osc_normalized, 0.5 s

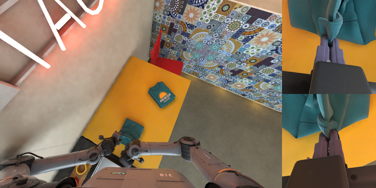R 110 46 894, 30 -14 -94, 86 -39 33, 7. L 165 166 895, 30 -14 -94, -86 40 -33, 6. Base. Camera 212 2 1766, 31 1 -95, 3 -100 0

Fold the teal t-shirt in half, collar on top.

[-0.120, 0.054, -0.206, -0.038, -0.065, 0.000, 0.90, -0.123, 0.052, -0.204, -0.038, -0.057, -0.003, 0.90, 0.000, 0.000, 0.000]
